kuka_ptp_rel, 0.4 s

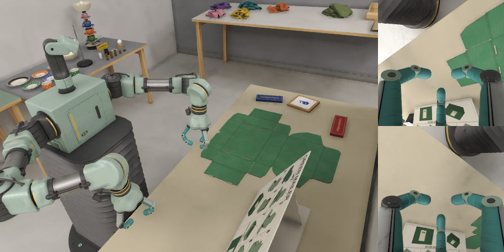R joints 102 44 -94 95 -107 103 109, 521 -212 136, 0 18 -98, 0 98 18, 43, tips 0 -30 133, 26 15 132, -26 15 132. L joints 81 37 -62 96 -137 132 100, 518 176 137, 0 -17 -98, 0 98 -17, 43, tips 0 30 132, 25 -14 133, -25 -14 133. Torso joints 253. Base. Camera 1022 -578 878, -47 66 -58, 84 53 -8

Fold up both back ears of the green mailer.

R: PTP_REL {A1 0.00, A2 0.06, A3 0.01, A4 0.03, A5 0.01, A6 -0.01, A7 -0.02}
L: PTP_REL {A1 0.02, A2 -0.03, A3 -0.01, A4 0.03, A5 -0.02, A6 0.03, A7 0.05}
L: GRIP(42.6)
SET_base({forward 34.2, left 120.7, turn_left -0.29})
